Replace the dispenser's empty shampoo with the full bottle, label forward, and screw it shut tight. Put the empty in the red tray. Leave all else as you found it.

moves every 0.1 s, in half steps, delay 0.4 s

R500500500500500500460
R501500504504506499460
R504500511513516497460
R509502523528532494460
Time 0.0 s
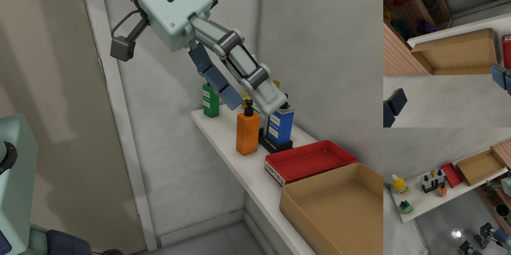C530 R519535323561575474489540591138e422421309

R513504534543550491460
R517504543549562490460
R519504545553568491460
R518506547554570489470
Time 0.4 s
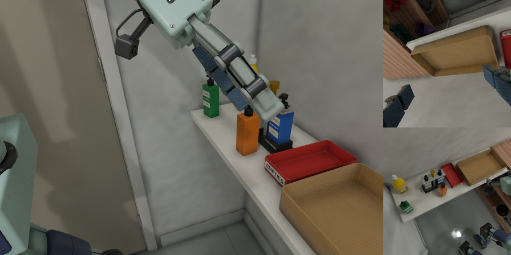C530 R520535326560576475503529596105e423421311

R518506547554572489500
R516504547551574491500
R516504547549576492500
R518504547547576492500
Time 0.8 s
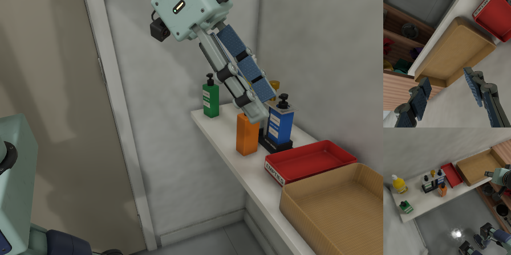C530 R524536335554581477551491586047e429422318

R520504547547578492500
R519504545544578493500
R517506545542578493500
R518506547542578493500
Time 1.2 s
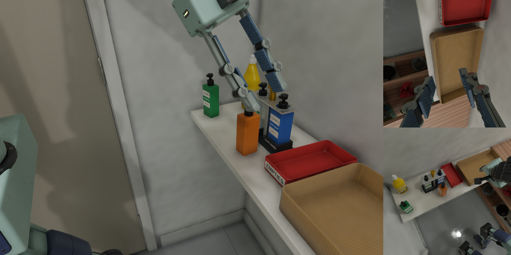C530 R528537346546586480586462535046e435424325

R518504547542580495500
R519504545538582496500
R518504547536584495500
R518504549535584497500
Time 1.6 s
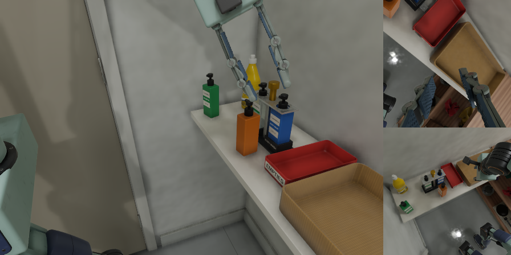C530 R532539356540590483584457468046e440426332

R516504547535584497500e519522543
R519506545533584497500
R518504547529584498500
R519504545527584500500
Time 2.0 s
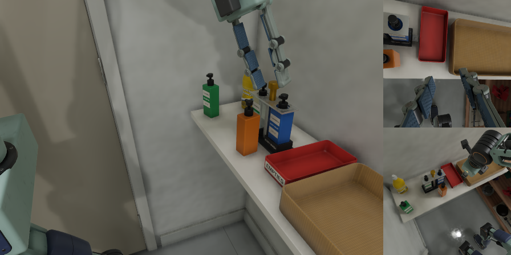C530 R535539365533593485552469420046e444429339

R518504547526588502500
R518506547526588502500
R518504547524588501500
R516504547522588503500
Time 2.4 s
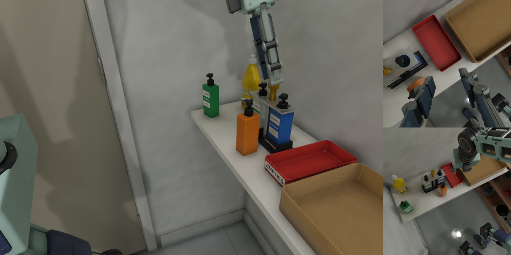C530 R539540376525596489484493402046e450436350

R516504547520588504500
R518506547518588504500
R519506545516588503500
R518504547515590505500
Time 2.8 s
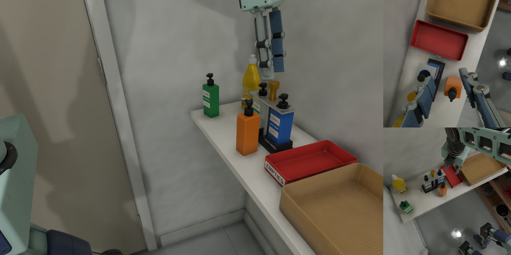C530 R543541387516598493426507434046e456444359

R518504547513590507500
R519506545510588508500
R519506543508586508500
R515504536507570506500
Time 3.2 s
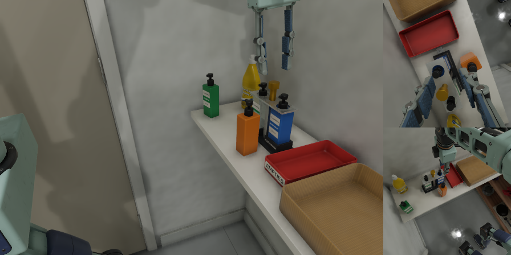C530 R547542397508600496400508496046e462454367

R509502524503548503500
R503500513502526502500
hold
R502500500
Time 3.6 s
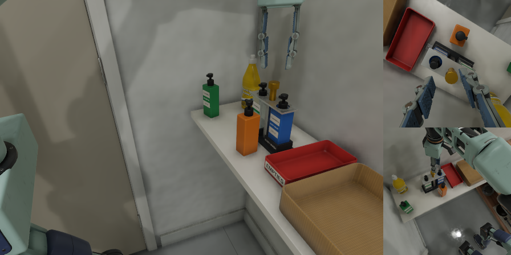C530 R551543406501600499416501554046e470465371

hold
hold
R500508500
R500516502
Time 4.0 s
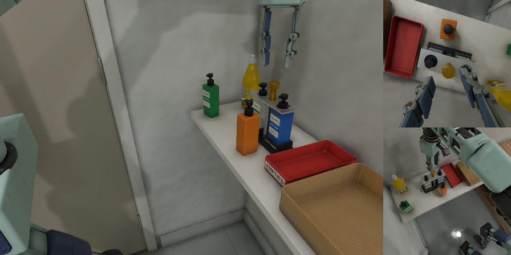C530 R551543408500600500423500564046e472468371

R501532504
R501546504
R501550504
R499548504
R500536502
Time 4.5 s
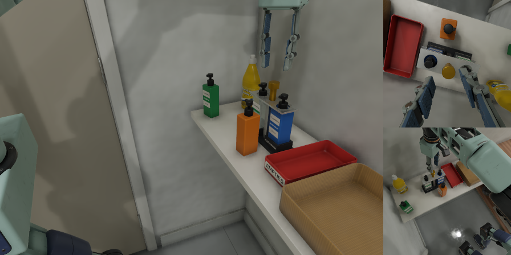C530 R551546408500600500423500563046e472469372

R500522500
R502510500
hold
R500502500
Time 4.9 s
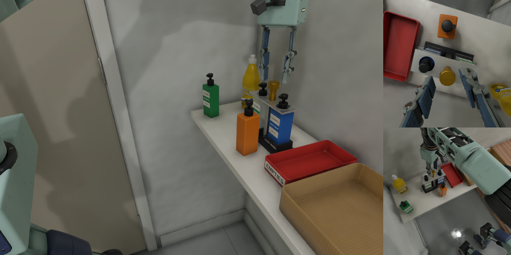C530 R551556409500600500423500563046e473472374

hold
R500500500500500500460
R500498500500500500460
R498498500500500500460
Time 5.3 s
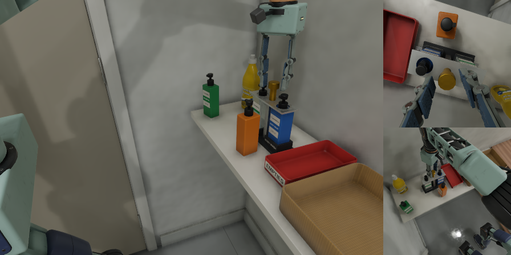C530 R552558409500600500423500563046e473473374

R498498500500500500466
hold
hold
hold
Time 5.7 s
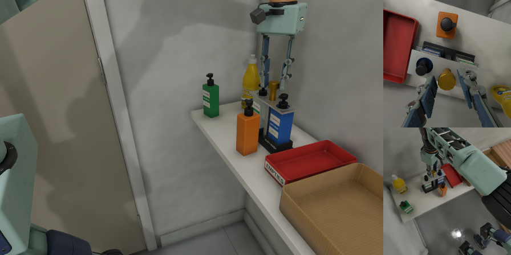C530 R552558409500600500423500563029e473473374

hold
hold
R498498500500472500500
R498498500500428500500
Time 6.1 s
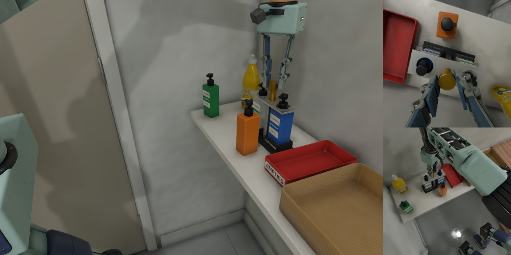C530 R552558409500600500423500563028e473473374

R498498500500398500500
R498498500500388500500e506492489
R498498500500388500500
R498498500500388500500
R498498500500388500500
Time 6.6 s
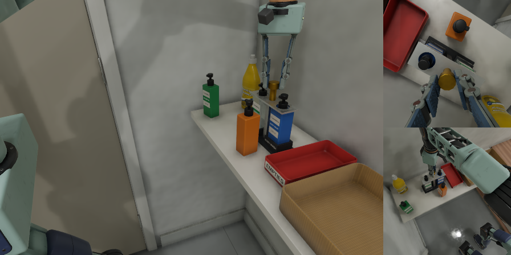C530 R552558409500600500403500523028e474471372

R498498500500386500500
R498498502500388500500
R498498502500388500500
R498500500500386502500
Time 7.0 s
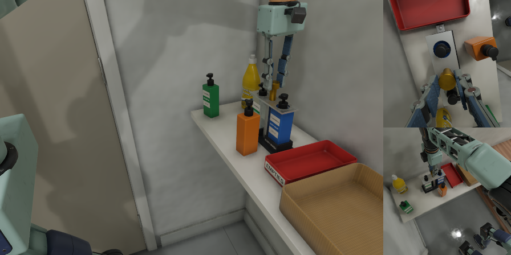C530 R552558409500600500417500444028e475470369

R496500499500386502500
R496500499500388502500
R496500499500390502500
R496500499500388500500e508496490
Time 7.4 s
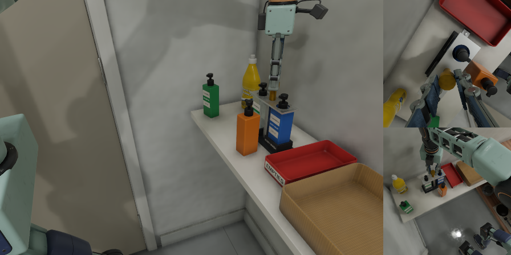C530 R552558409501600500486500401028e478468365

R496500499498390500500
R496500499498388500500
R496500499498388500500
R496500499498390500500
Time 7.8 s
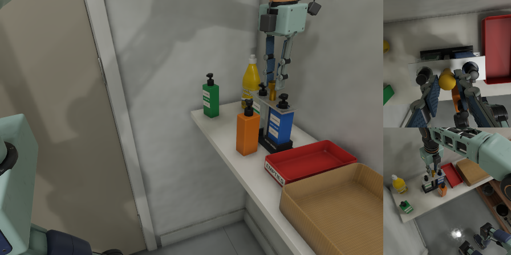C530 R552558409500600501564500423028e480467362

R496500499498388500500
R496500499498388500500
R496500499500388500500
R497500497500390500500
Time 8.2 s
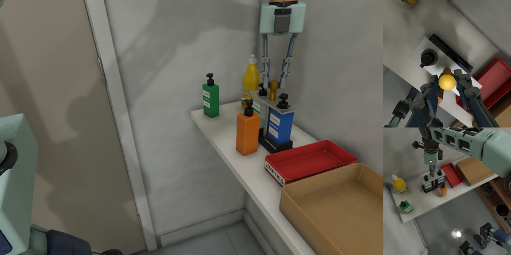C530 R552558409500600501600500496028e483467359

R497500497500388500500
R498500498500388500500
R498500498500388500500
R498500500500388502500
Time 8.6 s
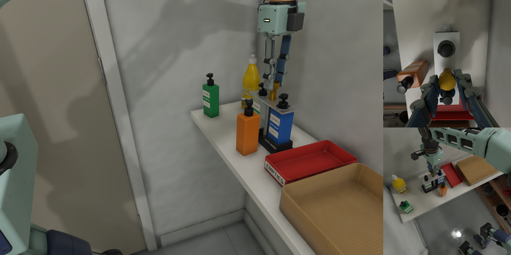C530 R552558409500600500570500571028e485467355

R498500500500388502500
R498500500500418502500
R498500500500464500500
hold
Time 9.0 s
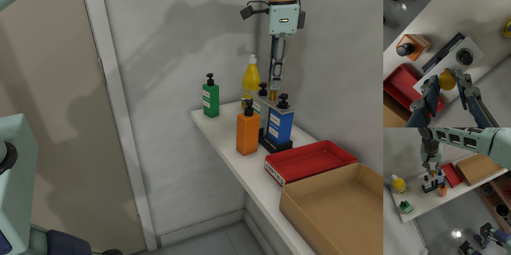C530 R552558409500600500494500600028e488468351

hold
R498500500500498500510
R498500500500504500500
R498500500500544502500
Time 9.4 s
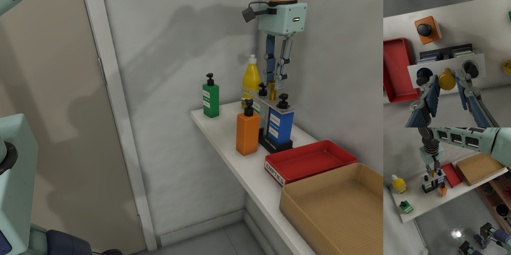C530 R552558409500600500458500591028e489468350

R500500500500588500500
R500500500500608500500
R500498500500610500500
R502500500500612500500
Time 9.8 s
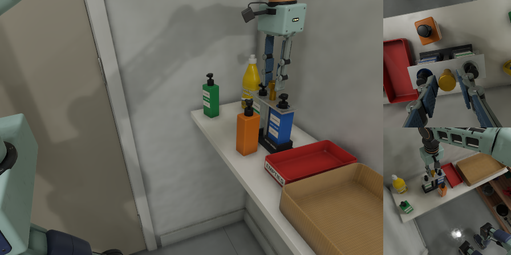C530 R551558409500600500469500595038e489468350

R500500500500612500500
R500500500500610500500e483496523
R500500500500610500500
R500500502500610500500
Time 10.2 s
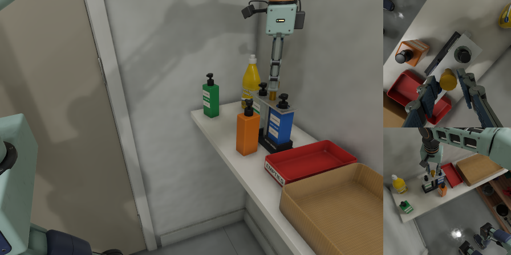C530 R551558409500600500549500587038e486467353

R500500500500610500500
R500500500500610500500
R500500500500612500500
R500500500500612500500
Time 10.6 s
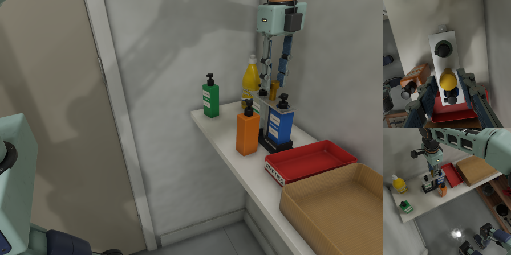C530 R551558409500600500597500523038e483466358

R500500500500610502500
R500500500500610502500
R502500500500610500500
R500500500500610500500
